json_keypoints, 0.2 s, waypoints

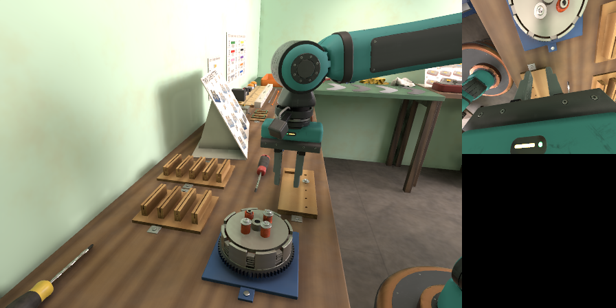R 598 238 104, -1 0 -100, 100 10 -1, 28. Camera 532 744 371, 32 -86 -39, -93 -36 1
{"arm": {"points": [598.6, 237.4, 224.1, 574.0, 235.4, 104.2, 621.7, 240.0, 103.9]}}

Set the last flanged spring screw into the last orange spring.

{"arm": {"points": [590.9, 194.6, 218.9, 571.4, 180.2, 98.9, 610.6, 207.7, 98.8]}}
